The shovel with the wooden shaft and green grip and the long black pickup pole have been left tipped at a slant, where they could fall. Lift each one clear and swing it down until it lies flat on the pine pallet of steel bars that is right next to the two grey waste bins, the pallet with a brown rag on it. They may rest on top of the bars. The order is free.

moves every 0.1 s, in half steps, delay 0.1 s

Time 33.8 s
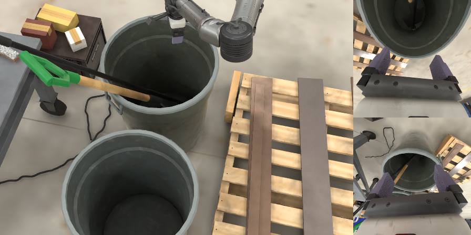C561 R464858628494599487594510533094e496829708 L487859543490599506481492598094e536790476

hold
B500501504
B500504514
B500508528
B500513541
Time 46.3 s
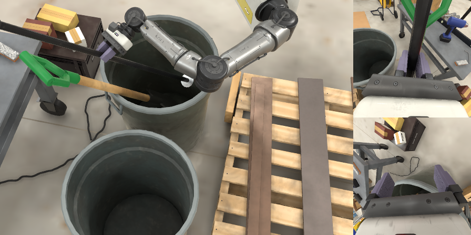C561 R455891634445582517580545541094e472855708 L423836497430533437433500574022e518837478

L532412436500482502500e526454486
L532412434500482502500e526454488
L534412434500482502500e526458490
L534412434500482502500e524460494
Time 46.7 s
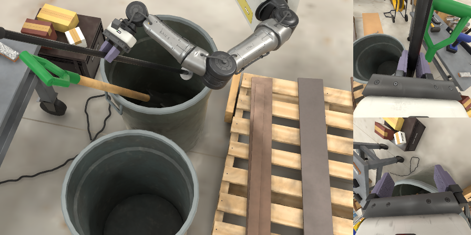C561 R455891634445582517580545541094e473855708 L431815481440535428423500563022e525825474

L534410436500482502500e522458498
L534410436500482502500e518458502
L534412434500482502500e518460504
L536414434500482502500e516458508
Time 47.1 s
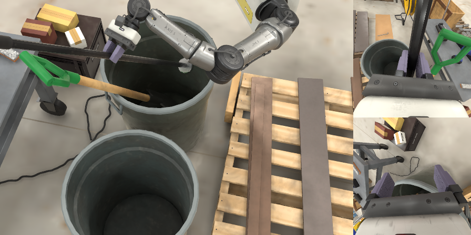C561 R455891634445582517580545541094e472855708 L439797467451537421415500553022e529816475

L536414434500482502500
L538414434500482500500
L538418434500482500500
L538424436500484500500
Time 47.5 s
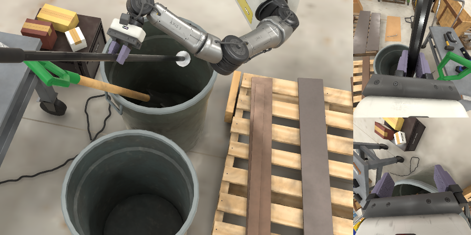C561 R455891634445582517580545541094e472855708 L446781454460539417410500543022e531809477

L538436440502486502500
L538448444502488502500
L532460452502490500500
L526472462500492500500
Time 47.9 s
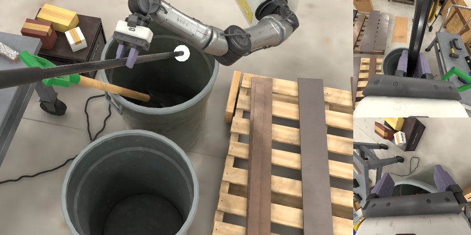C561 R455891634445582517580545541094e472855708 L455769440469542415406499534022e533801481

L514484478
hold
hold
L498498502502502498500
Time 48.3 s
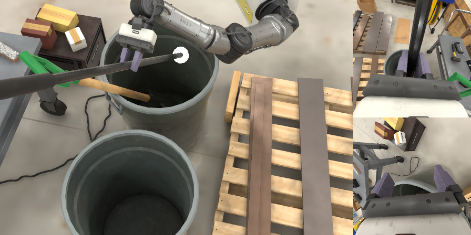C561 R455891634445582517580545541094e472855708 L458766436471541413405499531022e534800482

hold
hold
L500494500498498502500
hold
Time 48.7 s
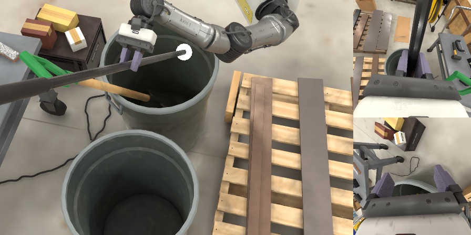C561 R455891635445582517580545541094e472855708 L458767437471542414405500532022e534799482

L506492490
L518488474504498496500
L532484458508496496500
L542484450508496498500
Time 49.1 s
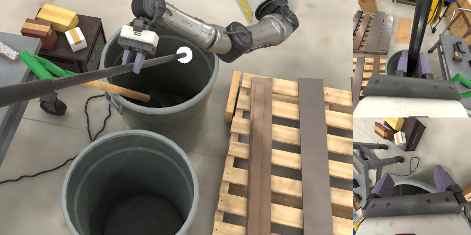C561 R455891635445582517580545541094e472855708 L460765433472543414405501531022e534799482

L550486440506494500500
L558490430506494500500
L566498424508496500500
L572506422510496498500
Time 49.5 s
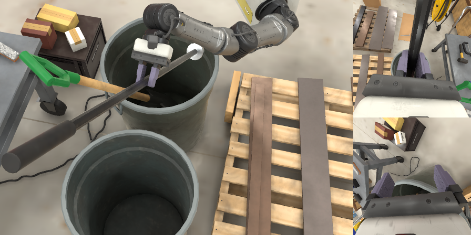C561 R455891635445582517580545541094e472855708 L472764419476549416404501528022e538797481

L572516422512498498500
L572522424512498498500
L572532428510498498500e552520454
L572540434508498500500e562532444
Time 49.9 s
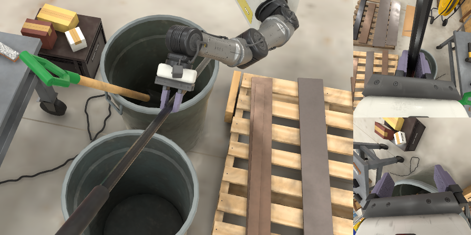C561 R455891635445582517580545541094e472855708 L488769402477557421404501528022e545798475

L572554440506496500500e568548438
L568566450508496500500e568558442
L562578462510498498500e570566444
L554588474e576570450
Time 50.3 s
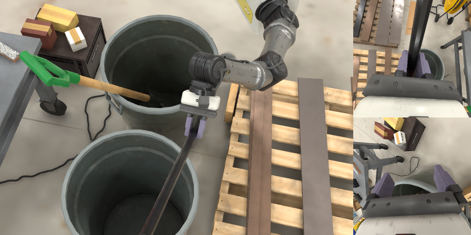C561 R455891634445582517580545541094e473854708 L505784389479561423403500526022e564812458

L548592482506502498500
L546596486
L544596492506500498500
L542598496
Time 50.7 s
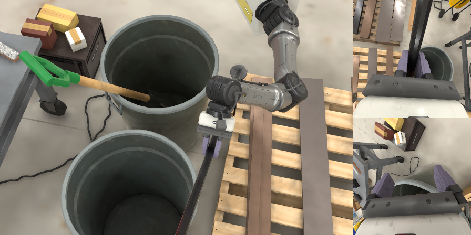C561 R455891635445582517580545541094e473855708 L514803386479562424404500526022e578825451

L540598496
L538598498
L538600500
L538600500506500498500
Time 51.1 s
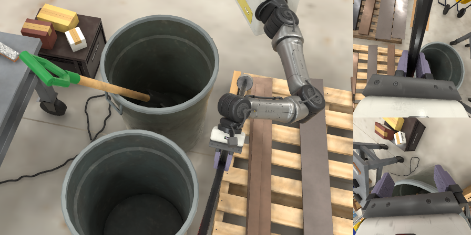C561 R455891635445582517580545541094e472855708 L523826386479562424403500526022e594838448

L538598502
L538598504506500498500
L538600508508500498500
L538600514508500498500
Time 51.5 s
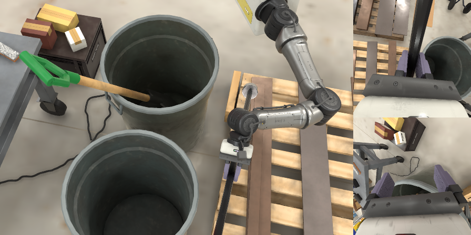C561 R455891635445582517580545541094e472855708 L532848386480564425403500526022e610846450

L538598518508500498500
Re502500500 L536596524510500498500e548518518
L534598530512500496500
L532596536514498496500
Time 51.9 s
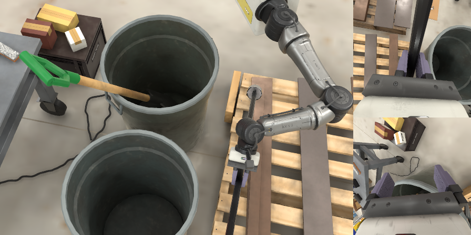C561 R455891635445582517580545541094e472855708 L540871391481567428403499525022e622850454

L532596538514498496500
L532594542514498498500
L532592544514498496500e528506516
L532592546514498496500e520508512
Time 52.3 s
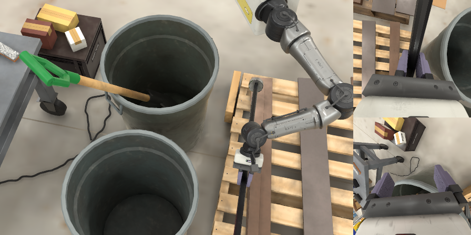C561 R455891635445582517580545541094e472855708 L547893400484573434402498522022e630851457

L528592548516498496500e518504510
L530592548516498496500e512504508
L530592548516498496500
L530590550514498496500
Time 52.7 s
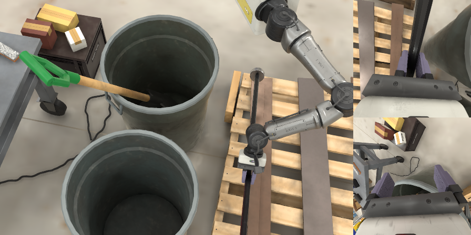C561 R454891635445582517580545541094e472854708 L553914411487579440402498519022e634853459

L530590550516498496500
L528590550516498496500
L528592550516498496500e488504494
L530592548516498496500e478504488
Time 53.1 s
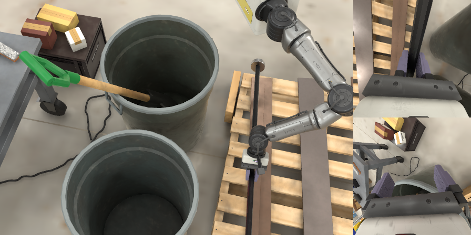C561 R455891635445582517580545541094e472854708 L560935422490585448401498516022e633852459

L530590548516498498500e460496478
L530590550516498496500e448496474
L528590548514498496500
L528592546514500498500
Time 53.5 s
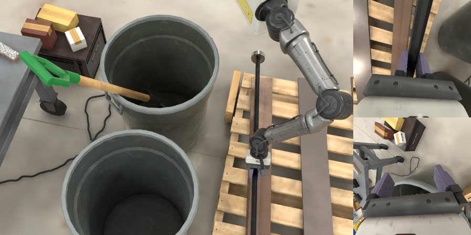C561 R455891634445582517580545541094e472855708 L566956432493589456401499513022e624852454

L528592548514500498500
L528594548514498496500e440544488
L524594544514498496500e442556492
L522596540514498498500
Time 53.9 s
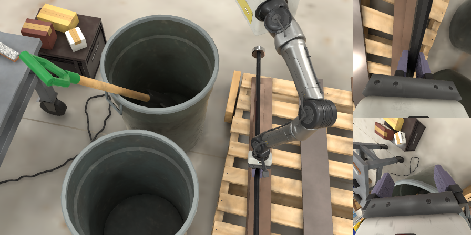C561 R455891634445582517580545541094e472854708 L572978442495593463401499511022e610860450

L518596534512500498500
L516596528506500498500
L512592524504500498500
L510588522
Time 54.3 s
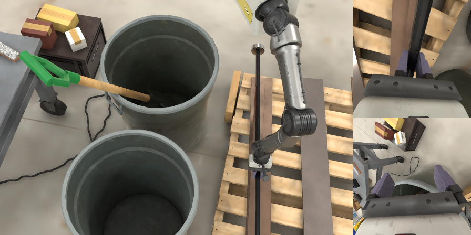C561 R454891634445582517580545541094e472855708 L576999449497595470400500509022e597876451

L508578518506502500500
L506568512506502500500
L504554506
L502542504498500500500
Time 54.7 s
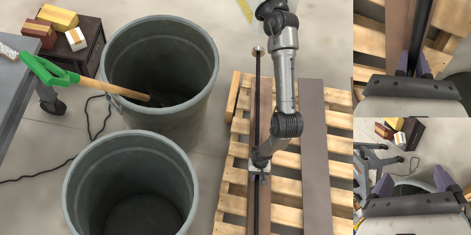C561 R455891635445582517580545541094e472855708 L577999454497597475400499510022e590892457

L502532502
L502522504502500500500
L502514502504500498522
L500506496
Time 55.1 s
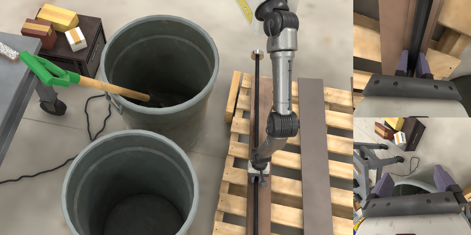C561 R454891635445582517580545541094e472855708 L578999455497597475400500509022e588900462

hold
L498496496
hold
hold
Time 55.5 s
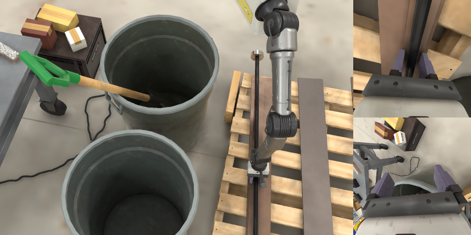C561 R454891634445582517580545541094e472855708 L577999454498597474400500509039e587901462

hold
hold
hold
hold
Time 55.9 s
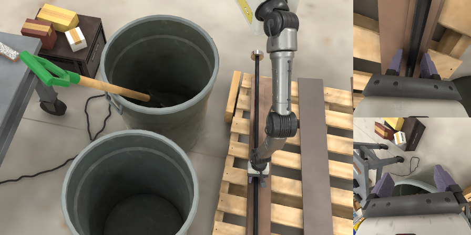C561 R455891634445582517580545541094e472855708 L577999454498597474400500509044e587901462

L498482500
L496462500498500500500
L494444498498498500500
L492434496498496500526e510442470
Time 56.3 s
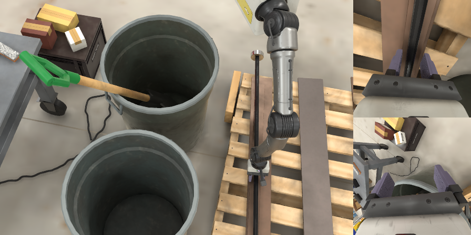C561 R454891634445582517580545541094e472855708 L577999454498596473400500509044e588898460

L486420496496496500500e514432468
R500500500 L480410496496494500500e524428470
L474404496494492500500e528426474
L470398496492492500500
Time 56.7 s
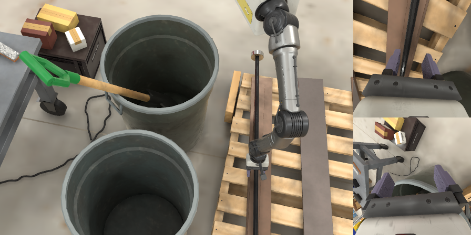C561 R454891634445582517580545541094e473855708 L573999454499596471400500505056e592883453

L462398496490490498500
L454400494490486498500
L448402494490484498500
L446404492488484498500
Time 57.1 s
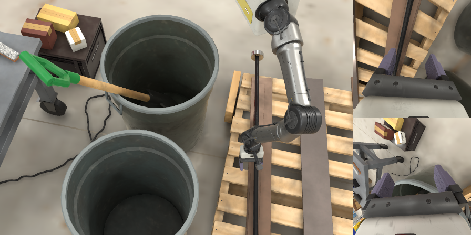C561 R455891634445582517580545541094e473854708 L565981453503593464400502496070e599869450

L444406492486486500500
L442406494486486500500
L440408496486486498500
L436408498486488498500
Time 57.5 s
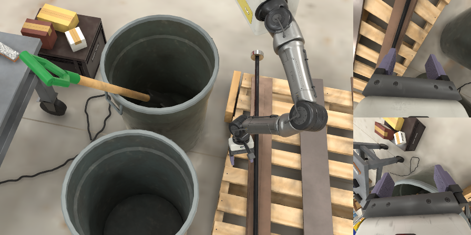C561 R455891634445582517580545541094e473854708 L553961452508589456401501485070e603862449

L434408502486492500500
L432410504486496500500
L430412510486502500500e458488494
L428414514486508500500
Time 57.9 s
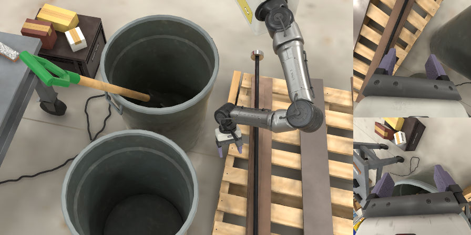C561 R455891634445582517580545541094e472854708 L539941452511584447402500480070e599860448

L426416520486514500500
L426422526488518500500
L424424534490524500500
L424428538490528500500
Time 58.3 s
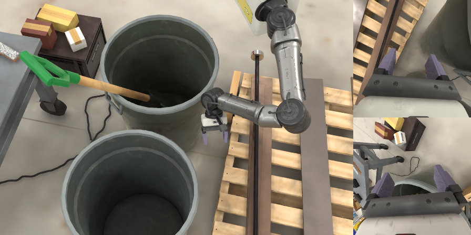C561 R455891634445582517580545541094e472854708 L523923457504579439400499492070e589857447

L422432542488530502500
L422438548488534502500
L422444554490536502500
L422450558490534504500e424482514
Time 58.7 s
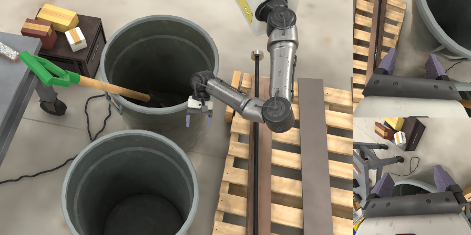C561 R455891634445582517580545541094e472854708 L506908467487574434401498517070e576855448

L422460564488534504500
L422470568488536504500
L422480574488534506500
L424486578488534508500
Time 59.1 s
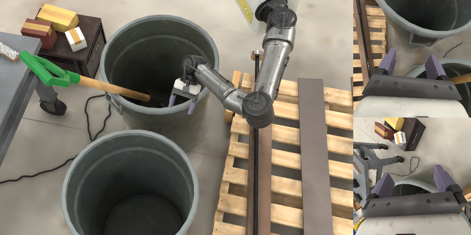C561 R455891634445582517580545541094e472854708 L487900484465566433411498545070e554852453

L424494582486532508500e414500538
L424502582486530508500e412502546
L424510584484526510500e410506554
L426516582484522512500
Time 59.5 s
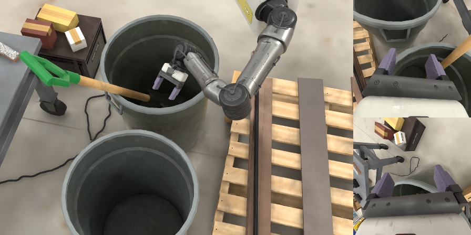C561 R455891634445582517580545541094e472854708 L472899499449558436422499562070e540853460

L428524580484516514500
L432532576482512516500
L436536570482510516500
L440536564484506516500
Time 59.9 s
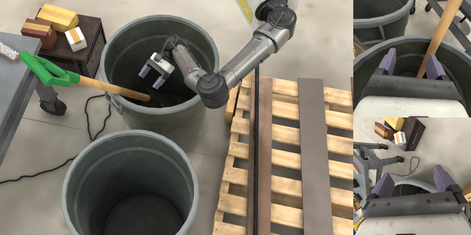C561 R455891634445582517580545541094e472854708 L457905517436543436429500571070e521857474

L448534556486502516500
L456530546488500514500
L466526534490500510500
L474520526492500508500
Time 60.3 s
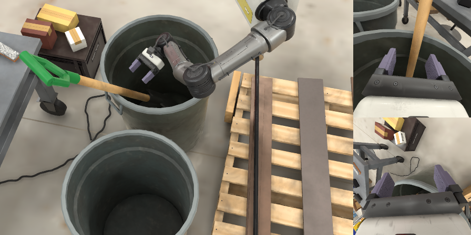C561 R454891634445582517580545541094e472854708 L446912528431529433430500572070e510865490

L486512514
L496504504498500502500
Le496492502
hold
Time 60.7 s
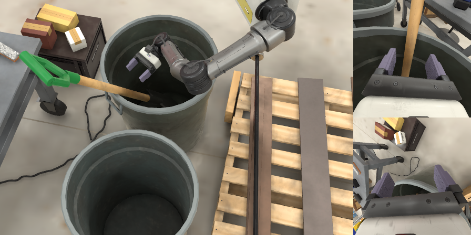C561 R455891634445582517580545541094e473854708 L443914531431524432430500572070e507868495

hold
L488518488500500500488
L476540476
L466552466500498498500
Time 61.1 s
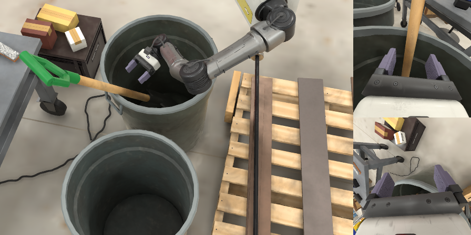C561 R455891634445582517580545541094e472855708 L440919528431524432430500572065e507869496

L460552460
L460546460
L464534464
L470524472
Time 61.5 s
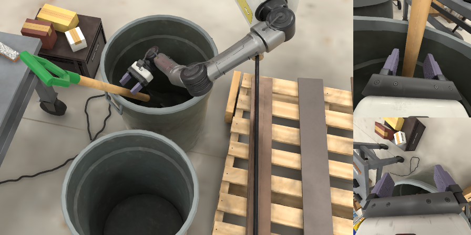C561 R455891634445582517580545541094e472855708 L433927521431525432429500571058e507873497

L478516480
L490508490
hold
L500500500
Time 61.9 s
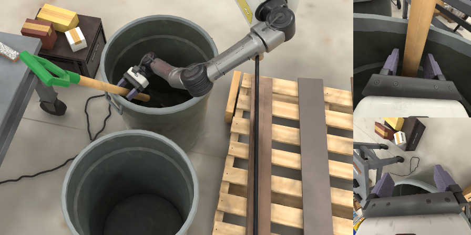C561 R455891634445582517580545541094e472855708 L429930517431525432430500571058e508875497

L500500500502500500460
L500500500502500500460
L500500500500500500460
hold
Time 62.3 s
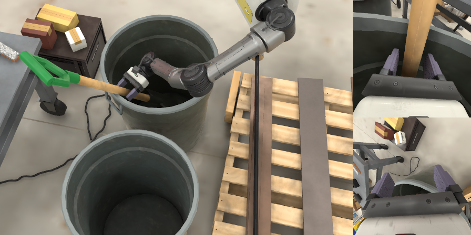C561 R455891634445582517580545541094e472855708 L429930517431526432430500571058e508875497

L500500500500500500460
L500500500500500500460
L500500500500500500463
hold
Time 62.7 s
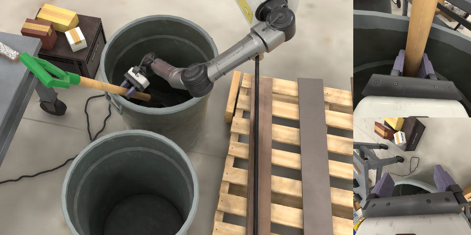C561 R455891635446582517580544541094e472855708 L430932518431526432430501571033e508876497

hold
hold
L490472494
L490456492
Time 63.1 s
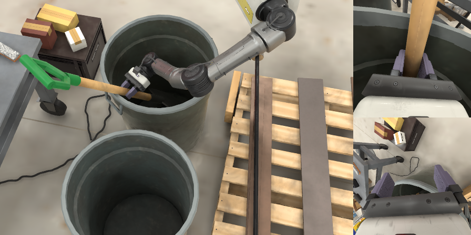C561 R455891635445582517580545541094e472855708 L430932518431527432430501571033e508876497

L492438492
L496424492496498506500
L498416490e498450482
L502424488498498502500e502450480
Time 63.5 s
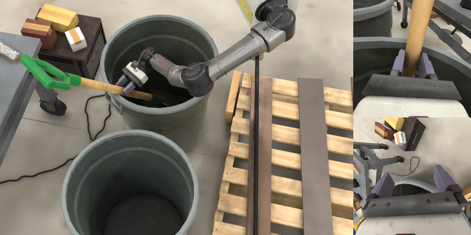C561 R454891634445582517580545541094e473854708 L429918516431524432429500571034e508869494

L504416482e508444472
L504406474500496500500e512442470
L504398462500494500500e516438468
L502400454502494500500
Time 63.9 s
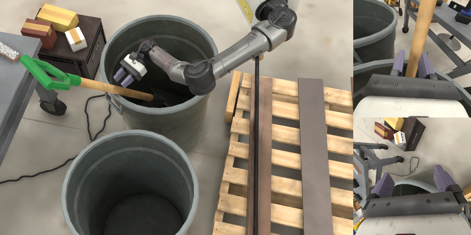C561 R455891634445582517580545541094e473854708 L430898511433524430428500569034e510857488

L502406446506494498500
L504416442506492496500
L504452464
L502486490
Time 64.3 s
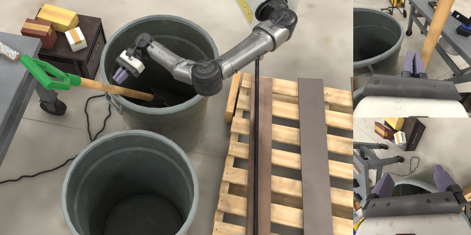C561 R455891634445582517580545541094e473854708 L430879500437527427424499565000e516844480

hold
L500500504500500500540
L508504512500500500540
L518506522500500500540
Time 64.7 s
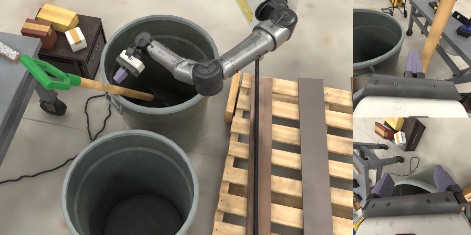C561 R455891635445582517580545541094e473854708 L431878500437527428424499566000e517843479

L526510536500502500540
L532512548500502500540
L540514558500502500540
R500500500 L544518564498502500540
